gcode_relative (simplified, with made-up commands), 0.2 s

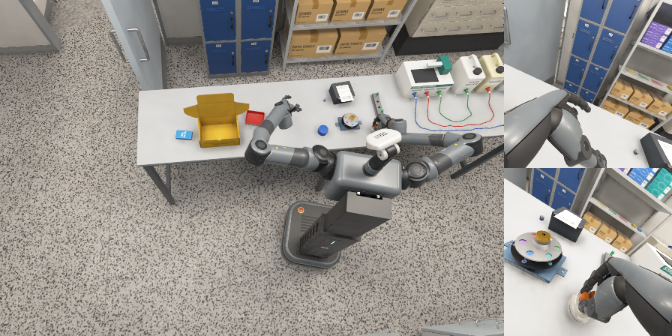R 528 -166 953, -1 10 -99, 99 17 1, 2, tips 17 33 123, 24 58 125, 6 45 64, -14 43 57. L 490 344 1099, 55 -59 -59, -67 -74 11, 53, tips 17 1 123, 28 -93 125, 6 -44 75, -13 -40 67. Base. Camera -555 451 2639, 38 3 -93, 17 -98 3

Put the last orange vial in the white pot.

T1 G91 G1 X0.0 Y0.0 Z0.0 A0.0 B0.0 C0.0 S3.2
T1 M100 (thumb) -0.2 -1.9 0.3
T1 M100 (index) 0.1 1.2 0.7
T2 G91 G1 X0.0 Y0.0 Z0.0 A0.0 B0.0 C0.0 S52.9
